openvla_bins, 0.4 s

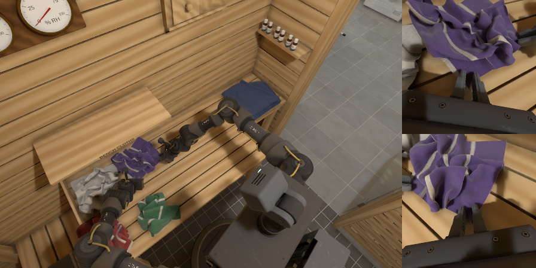R -231 130 1298, -63 36 69, 11 -84 53, 15. L -347 240 1226, -4 -11 99, 100 -2 4, 15. Base. Camera 1189, 2 -53 -85

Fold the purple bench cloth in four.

128 128 128 127 129 127 23 128 128 128 127 128 128 23 128 128 128
